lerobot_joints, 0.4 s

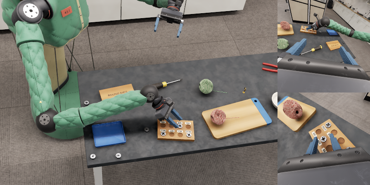R joints 55 37 -54 99 -149 66 42, 960 -169 53, 77 13 -63, 17 -98 0, 40. L joints 38 45 -20 126 -89 62 -10, 677 142 259, 32 -88 -34, -93 -36 7, 110. Torso joints 610. Camera 1342 -1194 1611, -32 53 -78, 82 57 5
{"right_j1.pos": 55.0, "right_j2.pos": 37.1, "right_j3.pos": -53.8, "right_j4.pos": 99.1, "right_j5.pos": -149.2, "right_j6.pos": 65.7, "right_j7.pos": 42.0, "right_grip.pos": 36, "left_j1.pos": 38.0, "left_j2.pos": 44.7, "left_j3.pos": -19.8, "left_j4.pos": 126.4, "left_j5.pos": -89.0, "left_j6.pos": 62.2, "left_j7.pos": -10.3, "left_grip.pos": 100, "t1.pos": 610.4}

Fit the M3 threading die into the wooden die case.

{"right_j1.pos": 52.5, "right_j2.pos": 45.2, "right_j3.pos": -51.8, "right_j4.pos": 109.7, "right_j5.pos": -148.5, "right_j6.pos": 70.0, "right_j7.pos": 46.8, "right_grip.pos": 36, "left_j1.pos": 38.0, "left_j2.pos": 44.7, "left_j3.pos": -19.8, "left_j4.pos": 126.4, "left_j5.pos": -89.0, "left_j6.pos": 62.2, "left_j7.pos": -10.3, "left_grip.pos": 100, "t1.pos": 609.8}
